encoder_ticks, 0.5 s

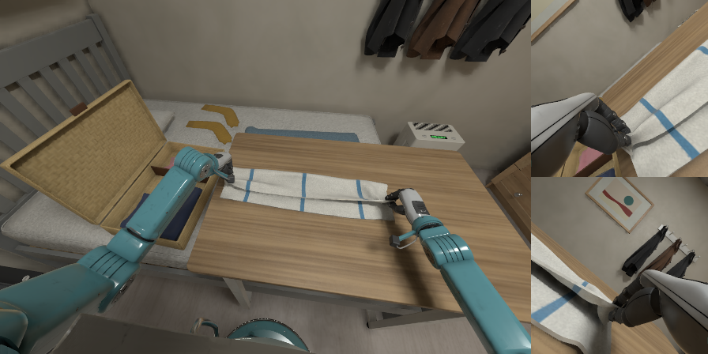R joints 5 33 -8 95 6 -16 31, 558 -345 289, 58 6 -81, 81 -1 58, 0, tips 15 40 125, 22 52 126, 3 47 124. L joints 29 19 -22 96 12 -68 25, 575 201 302, 9 -6 -99, -100 1 -9, 0, tips 15 -37 125, 22 -50 126, 3 -47 123. Torso joints 298. Base. Head 8 50. Camera 148 11 833, 64 9 -77, 14 -99 0
2105,2423,1953,3126,2113,1869,2399,0,15,40,125,22,52,126,3,47,124,2383,2264,1797,3135,2189,1274,2328,0,15,-37,125,22,-50,126,3,-47,123,298,0,0,2048,2139,2617

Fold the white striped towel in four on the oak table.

2027,2414,1994,3181,2097,1880,2399,0,20,79,104,18,25,112,5,37,118,2356,2273,1798,3170,2190,1247,2335,0,20,-75,105,17,-23,110,5,-40,118,298,0,0,2048,2138,2617
